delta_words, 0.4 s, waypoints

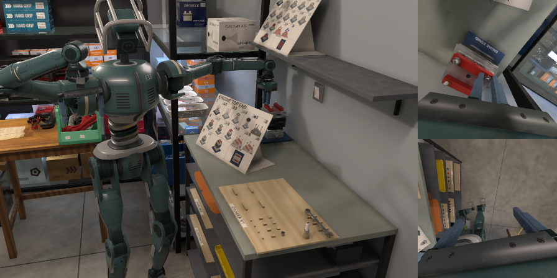R -407 424 1165, 0 100 0, -82 0 -58, 110. L 329 640 2023, 0 100 -2, -56 1 82, 18. Base. Camera 842, 0 40 92, 100 -1 0

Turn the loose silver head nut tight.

R right 0 L left 1 up 1 ccw 12 open 10 B500500500
